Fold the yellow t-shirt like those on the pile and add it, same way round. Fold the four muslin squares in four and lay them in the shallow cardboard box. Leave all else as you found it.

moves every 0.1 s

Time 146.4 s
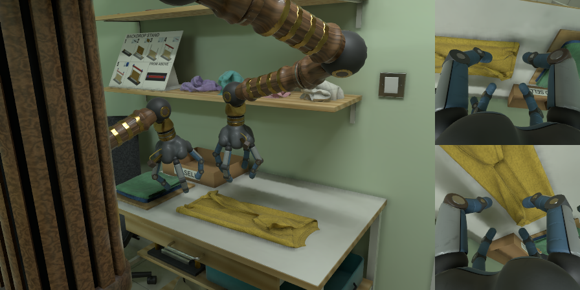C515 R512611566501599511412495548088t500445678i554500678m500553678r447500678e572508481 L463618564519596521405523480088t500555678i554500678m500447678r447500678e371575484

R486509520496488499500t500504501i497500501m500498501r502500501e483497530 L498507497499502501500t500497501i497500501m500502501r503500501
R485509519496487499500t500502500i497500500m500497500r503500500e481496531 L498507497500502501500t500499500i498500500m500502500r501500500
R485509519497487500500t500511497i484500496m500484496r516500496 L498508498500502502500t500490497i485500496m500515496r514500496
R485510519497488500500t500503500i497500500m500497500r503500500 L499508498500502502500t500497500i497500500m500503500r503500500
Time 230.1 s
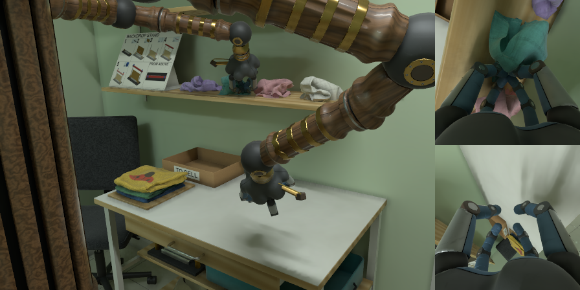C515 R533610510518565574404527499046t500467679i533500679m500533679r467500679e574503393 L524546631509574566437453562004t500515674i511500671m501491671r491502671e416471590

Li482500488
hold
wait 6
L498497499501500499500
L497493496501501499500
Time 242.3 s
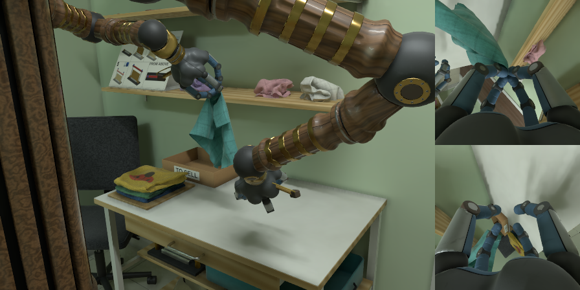C515 R529608514519558579406535496046t500467679i533500679m500533679r467500679e571510392 L497535555559561553445483582003t500514675i511499672m500491672r491502672e388482596

R494497505503498497500e494511497 L501500504492492494500
R494498504503498497500e494510498 L501499504493491494500
R494497504503498497500t500499500m500501500e495509498 L501499504493491495500
R494497505503499497500e495510498 L501499504492491495500
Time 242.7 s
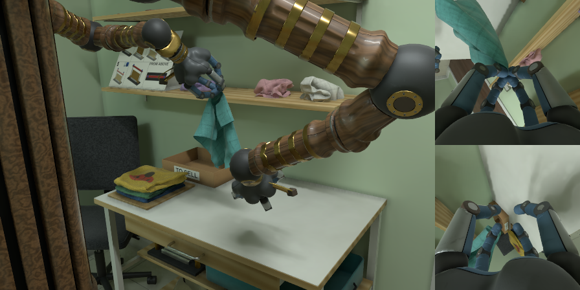C515 R527607517519554582408539495046t500467679i533500679m500533679r467500679e569514390 L498535557557562553433497574003t500514675i511499672m500491672r491502672e386490594

R494497505503499497500e494511499 L501499504492491494500
R493497505502498497500e494510498 L501499504493492494500
R494498504502498497500 L500499504493492494500
R494498505503498497500 L500499504492491494500
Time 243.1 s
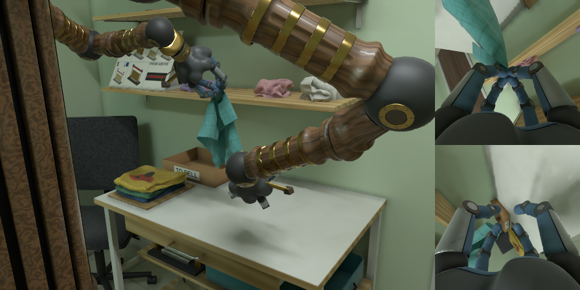C515 R525606519519550584410544494047t500466679i533500679m500534679r467500679e566518389 L499535559556564553424512564003t500514675i511499672m500491672r491502672e384497593

R494497505503498497500e494510498 L501499504492491494500
R494497504503498497500e493510497 L501500504493491494500
R494497504503498497500e494509498 L501499504493491494500
R494498505503498497500e494509499 L501499504492491494500e499512496
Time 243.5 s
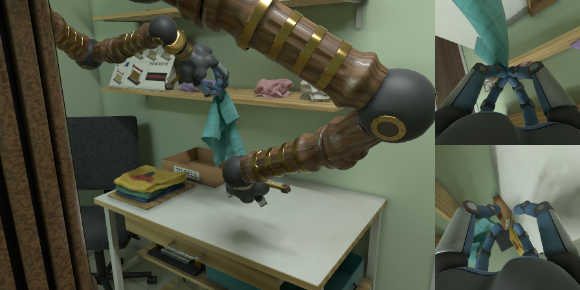C515 R522605521518546587412548494047t500466679i533500679m500534679r467500679e564522387 L500535561554565553418526551003t500514675i511499672m500491672r491502672e384505590

R494498505503498497500i501500500r499500500e494509499 L501499504492492495500e498512495
R494497505503498497500e494509499 L501499504493492495500e498514494
R494497504502499497500e494509499 L500499504493491494500e499516493
R494497504502499497500e494509500 L501499504492491494500e499515493
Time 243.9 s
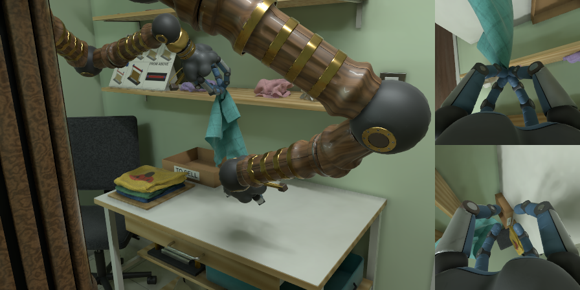C515 R520604524519542589415552493047t500466679i534500679m500534679r466500679e561526386 L501535563552567553415539535003t500514675i511499672m500491672r491502672e383511588

R494497505503498497500e494508500 L501499504492491494500
R494498505503498497500e495508500 L501499504493491494500
R494498504503498497500e495508500 L501499504493492494500
R494497504503498497500e495507501 L501499504492492494500
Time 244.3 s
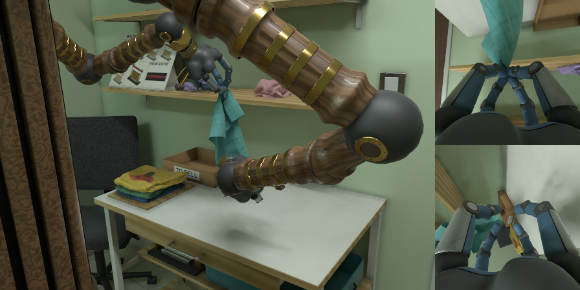C515 R518603526517537591417556493047t500466679i534500679m500534679r466500679e558529386 L502535565552568551415550519003t500514675i511499672m500491672r491502672e383517584

R494497505503498497500e495507501 L500499504492491495500
R494497505503498497500e495507502 L500499504492491495500
R494498504502498497500t500499500m500501500e495507502 L501499504493491494500
R494498504502498497500e496506502 L501499504493491494500
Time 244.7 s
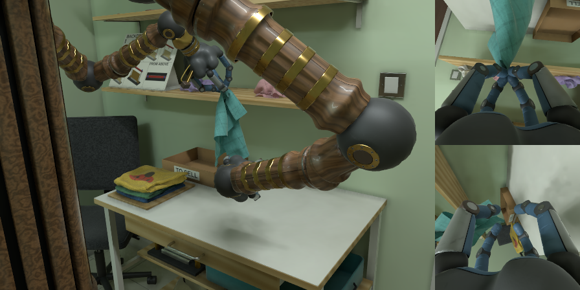C515 R516602528516533593420560493048t500466679i534500679m500534679r466500679e556532386 L503535567550570550419558500003t500514675i511499672m500491672r492503672e384523581

R495497505503498497500e496506503 L501499504492491494500
R494497505503499497500e497505504 L501499504492491494500
R494497505503499497500e497505505 L501500504493492494500
R494498505503498497500e497505504 L501500504493492494500
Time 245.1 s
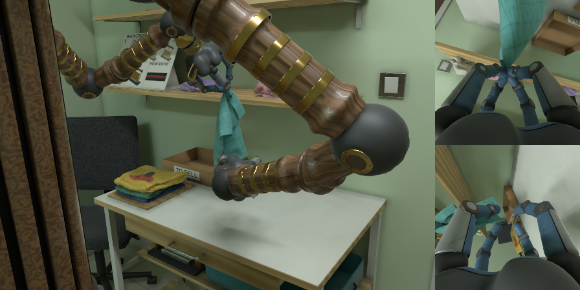C515 R513601531515527595423564494049t500465679i534500679m500534679r466500679e555534387 L504535569550572548425564483003t500514675i511499672m500491672r492503672e384529577

R494498504503498497500 L500499504493491494500
R494497504502498497500 L500499504492491494500
R494497505502498497500 L501499504492491495500
R495498504503498497500 L501499504494492495500
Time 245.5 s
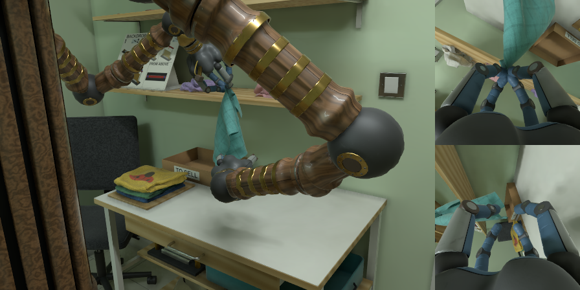C515 R511600533513523596426567494049t500465679i534500679m500534679r466500679e554536388 L505535571550573546435567465003t500514675i511499672m500491672r492503672e385534573

R496498503 L500499503495494495500
R496498502501499498500 L500499502496495497500
R496498502501499498500 L499499501497496498500
L499499500
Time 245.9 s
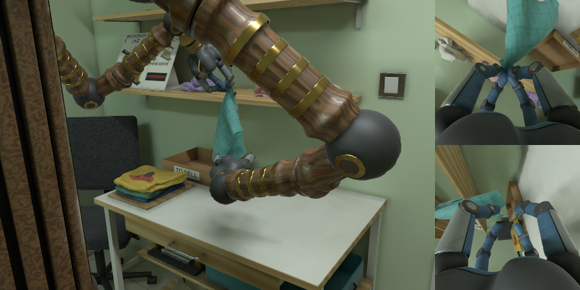C515 R510600534513521597428569494049t500465679i534500679m500534679r466500679e553537389 L505535572550574546440567456003t500514675i511499672m500491672r492503672e386537571

hold
hold
hold
hold
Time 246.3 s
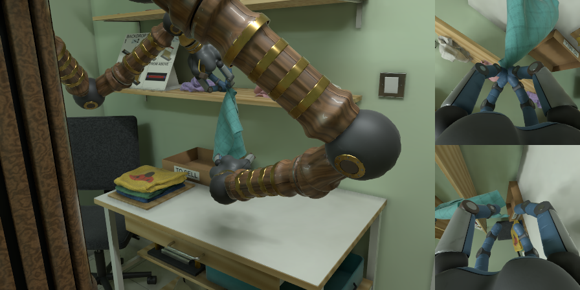C515 R510600534513521597428569494049t500465679i534500679m500534679r466500679e553537389 L505535572550573546440568457003t500514675i511499672m500491672r492503672e386537571

hold
hold
hold
hold
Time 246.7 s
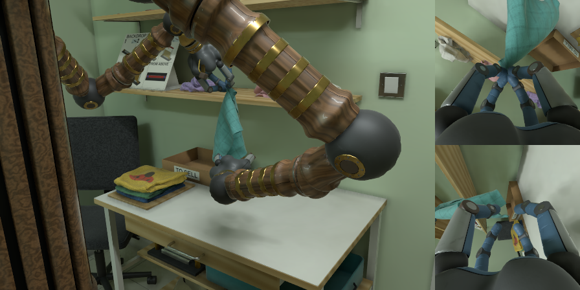C515 R510600534513521597428569494049t500465679i534500679m500534679r466500679e553537389 L505535572550573546440568457003t500514675i511499672m500491672r492503672e386537571

hold
hold
hold
hold
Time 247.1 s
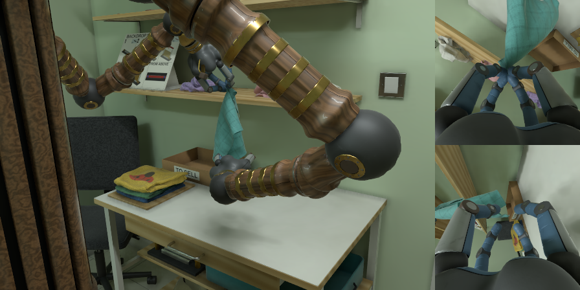C515 R510600534513521597428569494049t500465679i534500679m500534679r466500679e553537389 L505535572550573546440568457003t500514675i511499672m500491672r492503672e386537571

hold
hold
hold
hold
R497499504500498500500t500499500i501500500m500501500r499500500
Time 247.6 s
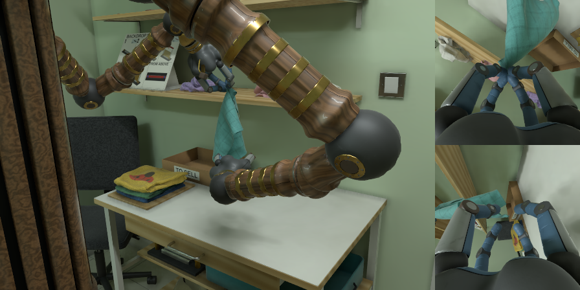C515 R510600534512521597428569494049t500465679i534500679m500534679r466500679e553537389 L505535572550573546440568457003t500514675i511499672m500491672r492503672e386537571

R495499510499495500500t500498500i502500500m500502500r498500500
R493498516498492500500
R491498520497490500500t500498500i503500500m500502500r497500500 L499500500499500500500
R490498521497490499500
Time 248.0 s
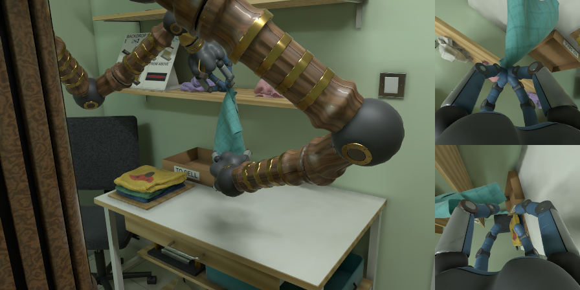C515 R506599542500524597429569483054t500463679i537500679m500537679r464500679e557534396 L505535573550574545440567456003t500514675i511499672m500491672r492503672e386537571

R490497521497490499500t500498500i502500500m500502500r497500500
R490497521497489500500
R490498521497489500500t500498500i502500500m500502500r498500500
R491498519497490500500t500499500
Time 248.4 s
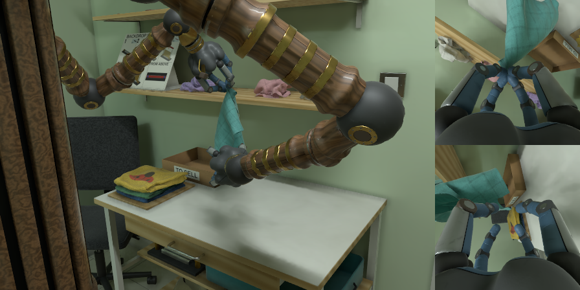C515 R502599551485528595434568469058t500461679i539500679m500538679r461500679e562529408 L505535572550574545440567456003t500514675i511499672m500491672r492503672e386537571

R492498516498492500500
R494498511498494500500
R496498507499496500500
R497498504
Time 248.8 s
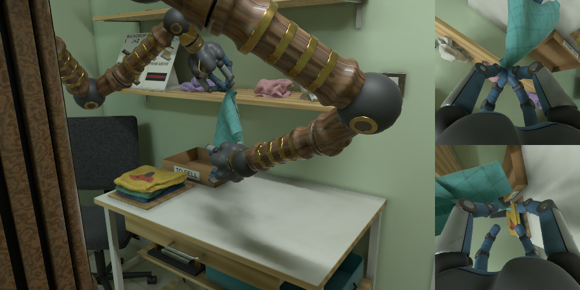C515 R499599556477530592436567462059t500461679i539500679m500539679r461500679e565526415 L505535573550574545440567456003t500514675i511499672m500491672r492503672e386537570

R498499501500499500500
hold
hold
hold
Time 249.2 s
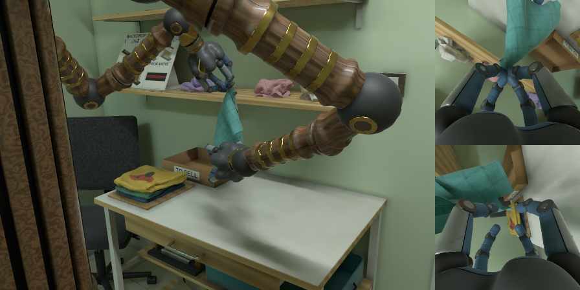C515 R499599556476530592437567461059t500461679i539500679m500539679r461500679e565526415 L505535572550574545440567456003t500514675i511499672m500491672r492503672e386537570

hold
hold
hold
hold
hold
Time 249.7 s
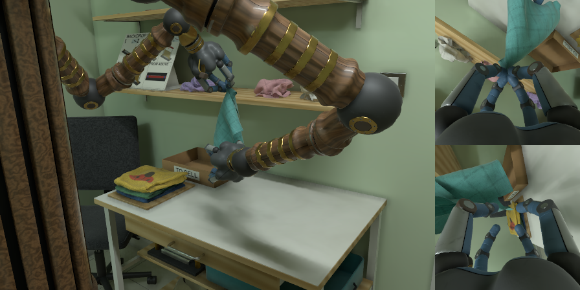C515 R499599556476530592437567462059t500461679i539500679m500539679r461500679e565526415 L505535573550574545440567456003t500514675i511499672m500491672r492503672e386537570

hold
R497501505t500501500i499500500r501500500
R496502511t500503500i497500500m500498500r503500500
R495504518500500499500t500503499i495500498m500495498r505500498
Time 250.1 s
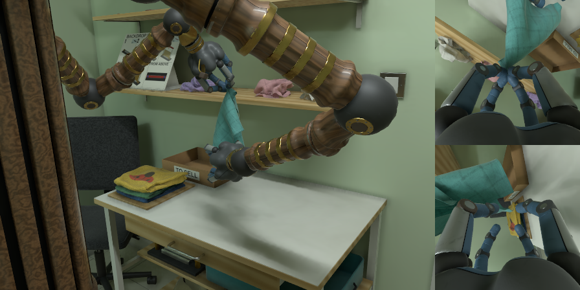C515 R498600560476530592437567462056t500463679i538500679m500538679r462500679e564527417 L505535572550574545440567456003t500514675i511499672m500491672r492503672e386537570

R494505522t500502500i497500500m500497500r503500500
R494505522t500502500i496500499m500497499r503500499
R494504518t500505498i492500497m500493497r507500497
R495502513t500501500i499500500m500499500r501500500
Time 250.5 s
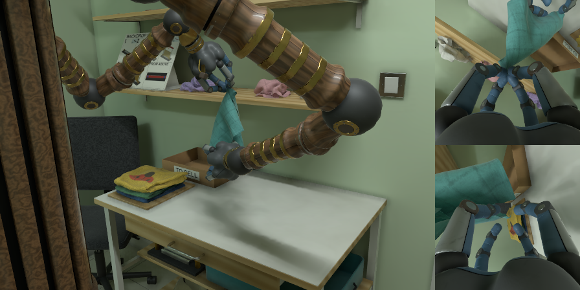C515 R496602569476531592437568461046t500467677i531500677m500532677r468500677e561529426 L505535573550574545440567456003t500514675i511499672m500491672r492503672e386537571

R497501508t500503499i496500499m500495499r505500499
R498500504t500499501i504500502m500503502r497500502
Rt500501500i498500500m500499500r501500500
Rt500504499i494500498m500495498r505500498
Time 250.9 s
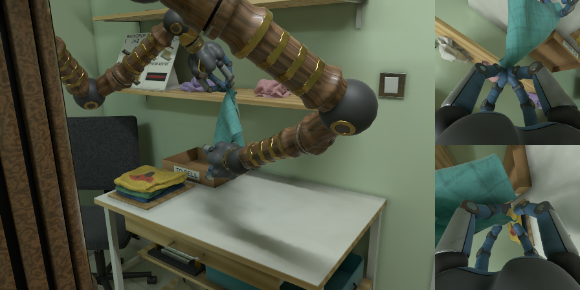C515 R495603571476531592437568462045t500467678i531500678m500532678r468500678e560530429 L505535573550574545440567456003t500514675i511499672m500491672r492503672e386537570

Rt500501501i500500501m500499501r501500501
Rt500499500i500501500m500500501r500500501
Rt500504499i494500498m500494498r506500498
Rt500503501i499500501m500498501r502500501
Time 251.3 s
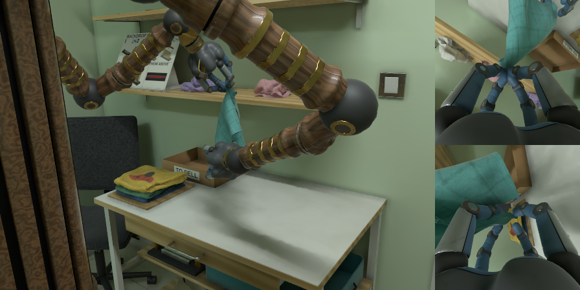C515 R495603571476531592437568462038t500470677i527500677m500528677r473500677e560530429 L505535573550574545440567456003t500514675i511499672m500491672r492503672e386537570

Rt500505498i493500497m500492497r508500497
Rt500499501i503500502m500502502r498500502
Rt500502500i499500500m500498500r502500500
Rt500508497i490500496m500490495r510500495
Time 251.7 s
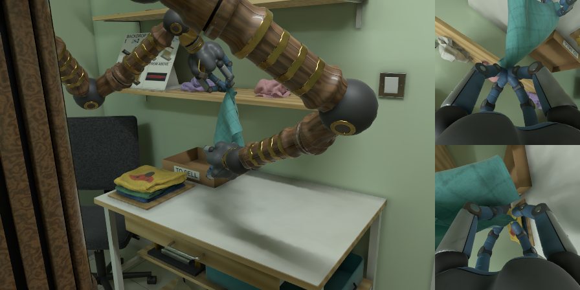C515 R495603571476531592437568462033t500473678i526500677m500526678r474500678e560530429 L505535573550574545440567456003t500514675i511499672m500491672r492503672e386537570

Rt500502501i499500501m500499501r501500501
Rt500503499i495500498m500495498r505500498
Rt500509496i487500494m500487494r513500494
Rt500513493i482500490m500481490r519500490
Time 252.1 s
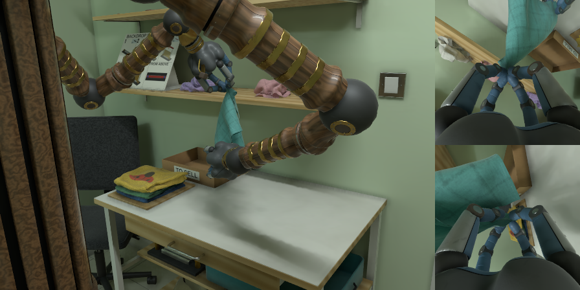C515 R495603571476531592437568462012t500482674i514500673m500514673r486500673e560530429 L505535573550574545440567456003t500514675i511499672m500491672r492503672e386537570

Rt500498501i504500502m500503502r497500502
Rt500500501i498501500m501498500r502500500
Rt500508496i488501493m501488493r512500493
Rt500516491i478500486m500478486r521500486
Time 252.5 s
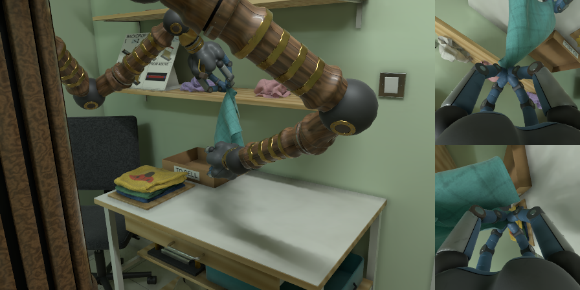C515 R495603571476531592437568462006t500485673i512498672m499511672r489500672e560530429 L505535573550574545440567456003t500514675i511499672m500491672r492503672e386537570

Rt500514492i480501487m500480487r519500487
hold
Rr519500487
Ri482502488m501481487
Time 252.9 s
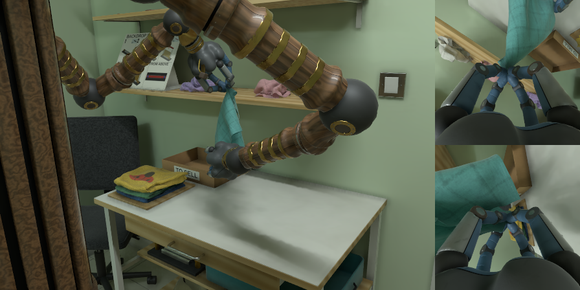C515 R495603571476531592437568462003t500487674i510498672m499510672r490500672e560530429 L505535573550574545440567456003t500514675i511499672m500491672r492503672e386537570

Rt500512493
hold
Rr520500487
Rm501480487
Rt500513492i481502487
hold
Rm501480486
R500498499499500500500r521500486 L498499499
R503494495498500500500 L496500501501501500500
R507488491498500499500 L494502503501502500500
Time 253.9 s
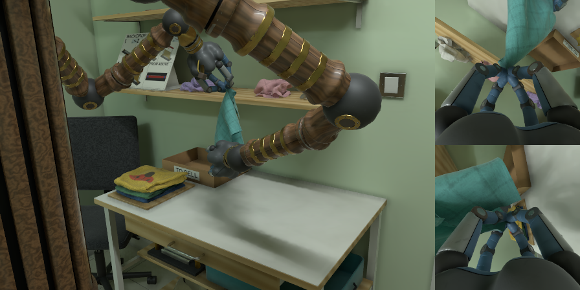C515 R497601569477532592437567460003t500487674i510498672m499510673r490500673e562527429 L504536573551574545440567457003t500514675i511499672m500491672r492503672e385538570

R512481487496500499500 L490505504501503500500
R516476484495499499500 L488507505502504500500e479503500
R516473483494499498500 L488507506502504500500
R515473483494500498500 L487508506501504501500
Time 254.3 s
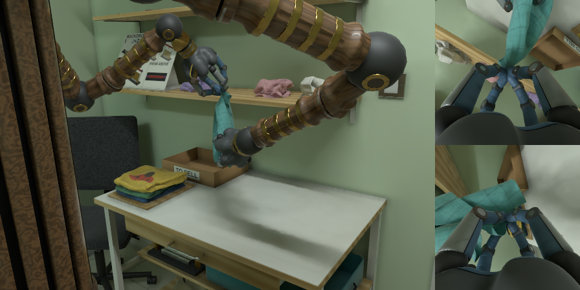C515 R504591562477540589439565455003t500487674i510498672m499510673r490500673e572509430 L500539576553573544437568463003t500514675i511499672m500491672r492503672e377539570

R515472484494500499500 L487509505501504501500
R514471485494499499500 L488509504501504500500
R513471485494499499500 L489509503501504500500
R512471485494500499500 L489510503502505501500
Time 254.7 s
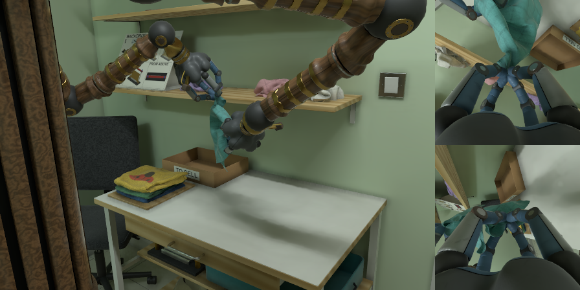C515 R511579556478548585440562449003t500487674i510498672m499510673r490500673e579486431 L495543577555572542434568468003t500514675i511499672m500491672r492503672e368542567

R512469486495500499500 L489511503503506501500
R512467487495500499500 L488512503503506501500e477500497
R512464487495501499500 L488514502504507502500e475499497
R511462486495501499500 L488516502504508502500e475499496
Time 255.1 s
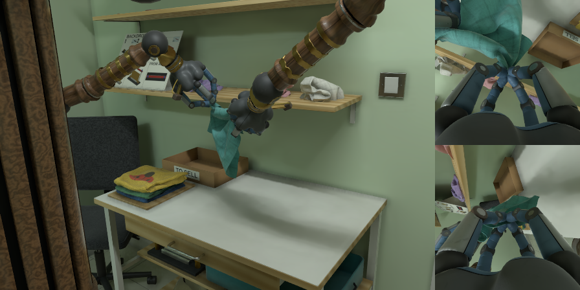C515 R517564550480555581440559445003t500487674i510498672m499510673r490500673e581461431 L491550579558571540430568479003t500514675i511499672m500491672r492503672e357543565

R511461486495500498500 L488517501504508501500e475499495
R510462487496500498500 L488517500504508501500
R508464490496501499500 L489515500504508502500
R507469491495501499500 L491514500504508502500
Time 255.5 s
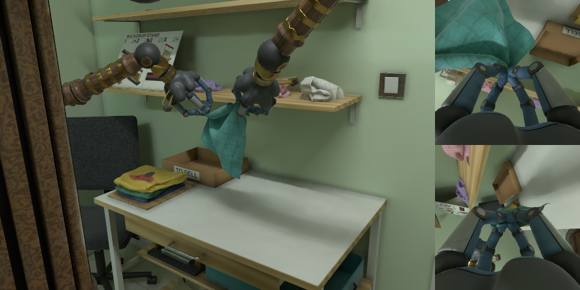C515 R522548544482561577441556442003t500487674i510498672m499510673r490500673e577436428 L486557579561570537427568493003t500514675i511499672m500491672r492503672e346542562

R505475495495501499500e489464498 L493511499503508502500
R502480497496501499500e492476497 L495508499503507501500
R501485498498500500500 L497505498503504501500
R500489499499500500500 L498504497502503501500
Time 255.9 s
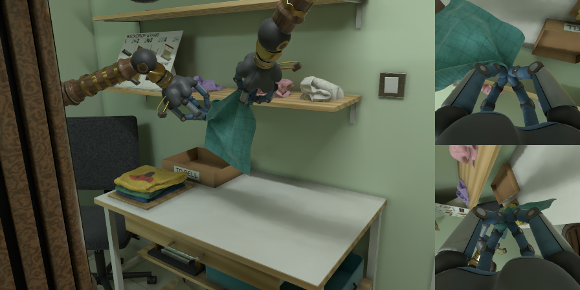C515 R523541543484565574441554440003t500487674i510498672m499510673r490500673e573422427 L484561578563569535425566502003t500514675i511499672m500491672r492503672e341540562

R499490500499500500500e496490501 L498502498
R498490500e496492500 L498502499501502500500t500486491i481501487m500518487r517497488
R498491500499500500500e496493501 L499502498501502500500t500488493i484501490m500516490r514497491
R499492500e497493501 L499502498501502501500t500489493i485501491m500514491r513497492
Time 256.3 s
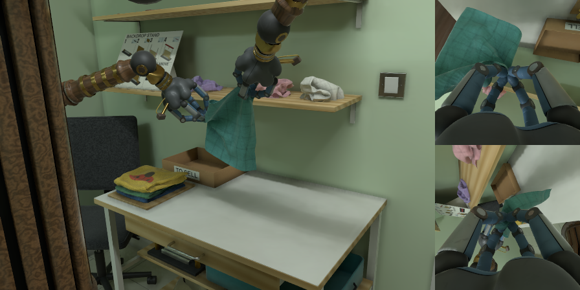C515 R523537543484566573441553439003t500487674i510498672m499510673r490500673e571418427 L484562578563569534425566506003t500514675i511499673m500491672r492503672e339539562

R499492500499500499500e497493502 L498501498502502501500t500493496i490501495m500509495r507497496
R498492500498500499500e497493502 L498501498t500503501i503501502m500496502r494497503
R498493500e497494502 L499501499501502500500t500509503i512501505m500487505r486497506
R498494499499500500500e497494502 L499501499502502500500t500509504i513501506m501487506r486498506
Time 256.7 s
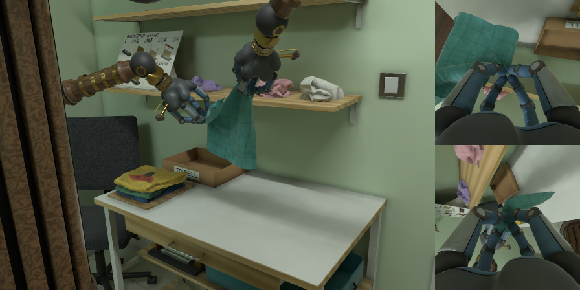C515 R522534544484568572442552438003t500487674i510498672m499510673r490500673e569414427 L484563578564569534425565509017t500520677i518500676m500483676r483500676e338538563

R498494500e497494503 L498501499502502500500t500510503i515501505m500487504r487499504
R498494500499500500500e497496503 L498501498501502501500t500505501i507500502
Re501502499
Re505509496
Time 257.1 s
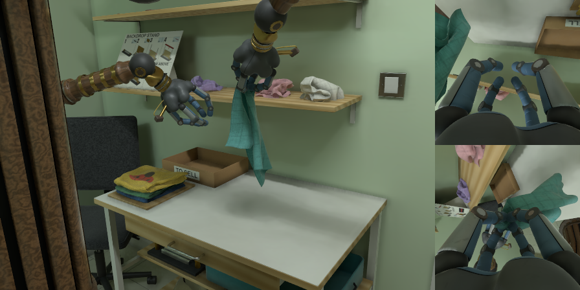C515 R522532544484569571442551437003t500487674i510498672m499510673r490500673e568413426 L484563577564569534424564512034t500527679i527500679m500473679r474500679e337537563

Re507513494
R500499499e508514493
Re507514494
Re507515494
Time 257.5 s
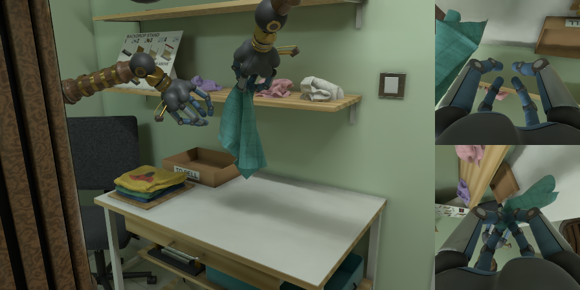C515 R522532544484569571442551437003t500487674i510498672m499510673r490500673e572418423 L484563577564569534424564512034t500527679i527500679m500473679r473500679e337537563

Re507516493
Re508517493
Re507517493
Re507518492
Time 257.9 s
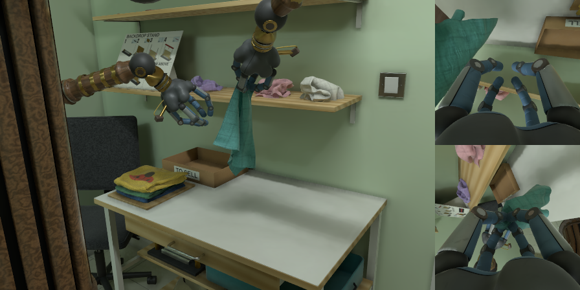C515 R522532544484569571442551437003t500487674i510498672m499510673r490500673e575425419 L484563577564569534424564512034t500527679i527500679m500473679r473500679e337537563

Re507520492
Re508521491
Re508523491
Re507525492
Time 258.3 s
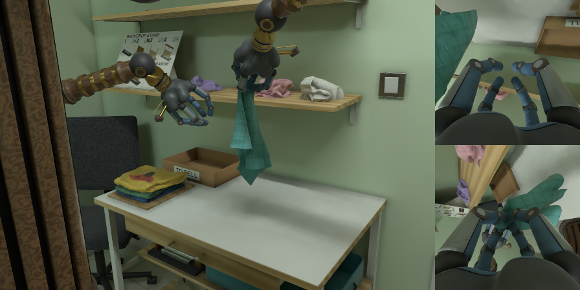C515 R522532544484569571442551437003t500487674i510498672m499510672r490500673e578434414 L484563577564569534424564512034t500527679i527500679m500473679r473500679e337537563

Re507527490
Re506528491 Lt500502500i501500500m500498500r498500500
R498498500e503515498 L499500499501501500500t500503500i502500500r497500500
R498496500499500500500e500499503 L499501499t500502500r498500500
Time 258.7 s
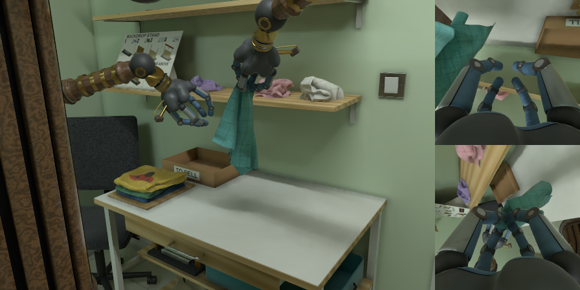C515 R522532544484569570442551437003t500487674i510498672m499510672r490500673e580444410 L484564577564569534424564513037t500529679i528500679m500472679r471500679e337537563

R497495500 L498502499501502500500t500504500i504500500m500496500r496500500
R497495501499500500500 L498502498502502500500t500501500i502500500m500498500r498500500
R497495501499500499500 L498501498502502500500t500505500i505500500m500494500r495500500
R498496500499500499500 L498502498502502501500t500502500i502500500m500498500r498500500
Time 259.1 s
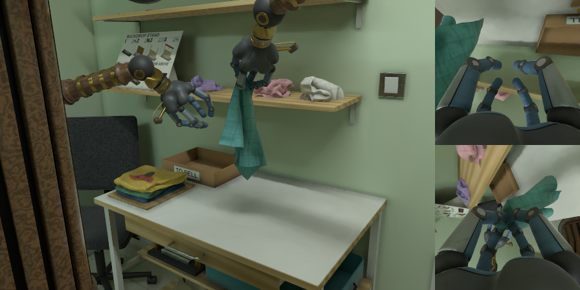C515 R521530545485571569442550436003t500487674i510498672m499510672r490500673e580441412 L483565577565568534424563517045t500533679i532500679m500468679r468500679e336537563

R498496500499500500500 L497503497505505501500t500504500i504500500m500496500r496500500
R498496500 L496503497508508502500t500501500i502500500m500498500r498500500
R497496500 L494502497510510502500t500502500i503500500m500498500r498500500
R497496500499500500500 L493502496510510502500m500498500r498500500
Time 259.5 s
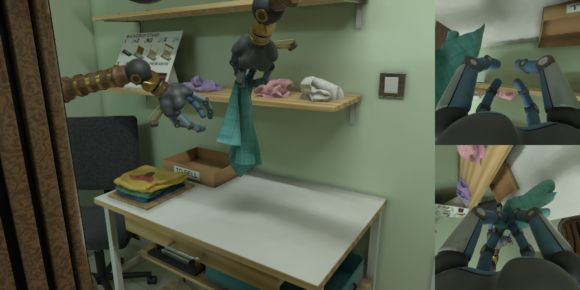C515 R521529545485571568442550435003t500487674i510498672m499510672r490500673e579438413 L482566576567566534426558534050t500535679i535500679m500465679r465500679e333532565

R497496501 L492503496510509502500t500502500
R497496501 L491503497510509502500i501500500
R497497500 L490503497510510503500r499500500
R498497500 L489503496510510503500
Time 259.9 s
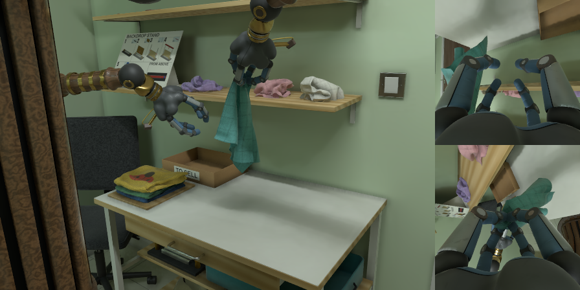C515 R520527546485572568442549435003t500487674i510498672m499510672r490500673e579436415 L478568575569564534430548553053t500537679i536500679m500464679r464500679e327526567

R498497500 L489503496510510502500
R497496500499500500500 L489504495510509502500t500501500i501500500m500499500r499500500
R497496500 L488504495510509502500
R497497501 L487504496510510502500
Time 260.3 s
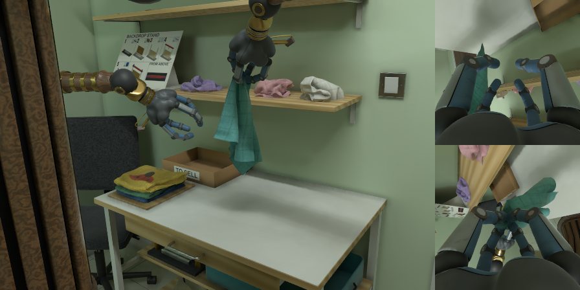C515 R519526546485572567442549435003t500487674i510498672m499510672r490500673e578433416 L473569573572561534437536569055t500537679i537500679m500463679r463500679e321520568

R497498501 L488504496510510502500
R497497501 L489504496510509502500t500501500i502500500m500498500r499500500
R497497500 L490504495510509503500
R498498500499500499500 L490505495510510503500t500501500r498500500
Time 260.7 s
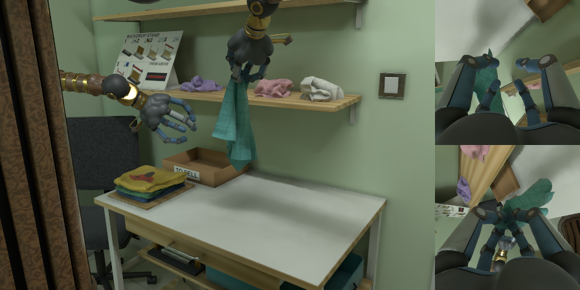C515 R518525547485573567442549434003t500487674i510498672m499510672r490500673e578433417 L469572571574558532447521582057t500538679i538500679m500461679r462500679e316513569

R498498500 L490505496510510502500t500501500
R497498500 L491505496510509502500t500501500i501500500m500499500
R497498500 L493505495510509502500
R498498500 L495505495510510502500
